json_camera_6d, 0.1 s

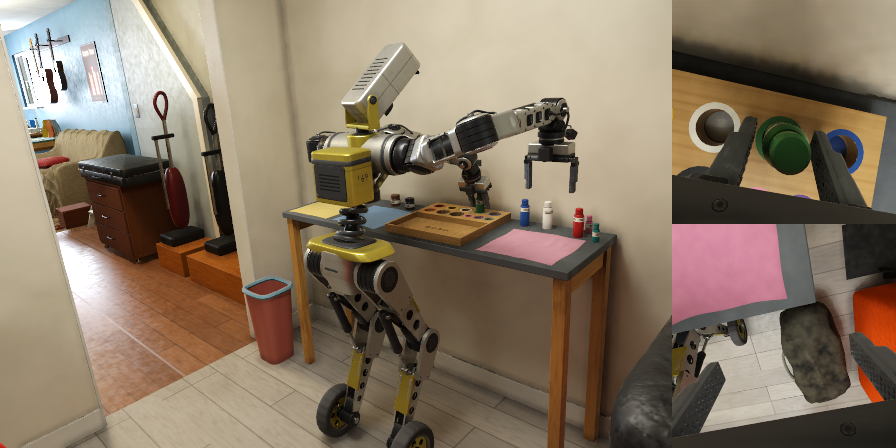R 592 -105 1396, 9 95 29, 70 15 -70, 110. L 551 -76 1924, 39 75 54, 69 15 -71, 47. Base. Camera 598, -9 -95 -29
{"right": {"position": [0.592, -0.105, 1.396], "rotation": [0.710, -0.267, 0.652, 0.699, 0.146, -0.701], "gripper": 0.110}, "left": {"position": [0.551, -0.076, 1.924], "rotation": [0.609, -0.645, 0.462, 0.692, 0.147, -0.707], "gripper": 0.047}, "base": [0.000, 0.000, 0.000]}

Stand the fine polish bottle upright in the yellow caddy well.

{"right": {"position": [0.592, -0.105, 1.396], "rotation": [0.710, -0.267, 0.652, 0.699, 0.145, -0.701], "gripper": 0.110}, "left": {"position": [0.540, -0.087, 1.911], "rotation": [0.608, -0.646, 0.462, 0.693, 0.147, -0.706], "gripper": 0.047}, "base": [0.000, 0.000, 0.000]}
